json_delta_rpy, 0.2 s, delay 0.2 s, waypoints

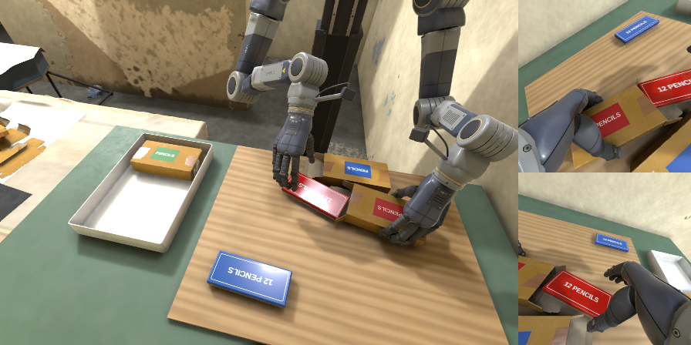R 472 -56 83, 8 28 -96, 93 -37 -3, 92, tips 15 -7 124, 21 100 126, 4 100 125, -13 101 122, -28 100 105. L 528 163 47, -30 -23 -93, -94 24 25, 86, tips 16 5 124, 21 -96 125, 4 -96 125, -13 -95 121, -26 -98 106. Base. Camera 919 -87 547, -67 -12 -74, -20 98 3

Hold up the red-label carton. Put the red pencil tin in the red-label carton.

{"right": {"position": {"x": -0.7, "y": 2.5, "z": -2.2}, "rotation": {"roll": -2.4, "pitch": -0.8, "yaw": -1.3}, "thumb": {"thumb_x": 0.1, "thumb_y": 0.8, "thumb_z": 0.0}, "index": {"index_x": -0.1, "index_y": -0.1, "index_z": 0.0}, "middle": {"middle_x": 0.1, "middle_y": 0.0, "middle_z": -0.1}, "ring": {"ring_x": 0.1, "ring_y": -1.3, "ring_z": -0.8}, "little": {"little_x": -0.2, "little_y": -0.1, "little_z": 0.2}}, "left": {"position": {"x": 17.6, "y": -1.6, "z": -3.8}, "rotation": {"roll": -1.0, "pitch": -7.9, "yaw": -7.5}, "grip": 0.75, "thumb": {"thumb_x": -1.2, "thumb_y": -21.8, "thumb_z": 1.8}, "index": {"index_x": 0.3, "index_y": 8.7, "index_z": 1.0}, "middle": {"middle_x": 0.2, "middle_y": 3.2, "middle_z": 0.0}, "ring": {"ring_x": 0.2, "ring_y": 3.8, "ring_z": 0.1}, "little": {"little_x": -0.3, "little_y": 2.4, "little_z": 1.3}}, "base": {"forward": -0.4, "left": 0.3, "turn_left": 0.0}}
